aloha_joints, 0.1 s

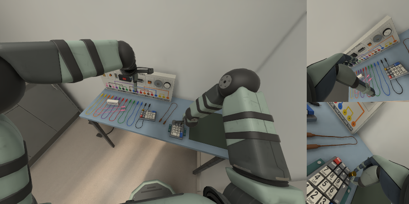R joints 120 14 9 114 25 30 17, 496 -274 46, 1 0 -100, 91 -40 1, 8, tips 12 25 105, 13 53 106, 5 38 54, -9 36 48. L joints 147 -1 43 85 44 -24 -3, 571 26 360, 0 0 -100, -100 0 0, 81, tips 13 10 103, 18 -89 104, 3 -89 105, -11 -90 102. Torso joints 772. Base. Camera 134 -11 685, 67 -9 -73, -13 -99 0
[2.569, -0.019, 0.751, 1.478, 0.770, -0.419, -0.049, 1.00, 0.013, 0.010, 0.103, 0.018, -0.089, 0.104, 0.003, -0.089, 0.105, -0.011, -0.090, 0.102, 2.099, 0.243, 0.155, 1.995, 0.432, 0.531, 0.298, 0.10, 0.012, 0.025, 0.105, 0.013, 0.053, 0.106, 0.005, 0.038, 0.054, -0.009, 0.036, 0.048, 0.772, 0.000, 0.000, 0.000]

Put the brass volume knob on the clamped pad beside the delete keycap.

[2.569, -0.019, 0.751, 1.478, 0.770, -0.418, -0.049, 1.00, 0.013, 0.010, 0.103, 0.018, -0.089, 0.104, 0.003, -0.089, 0.105, -0.011, -0.090, 0.102, 2.106, 0.243, 0.155, 2.002, 0.435, 0.531, 0.301, 0.16, 0.012, 0.020, 0.105, 0.012, 0.058, 0.106, 0.005, 0.038, 0.054, -0.009, 0.036, 0.048, 0.772, 0.000, 0.000, 0.000]
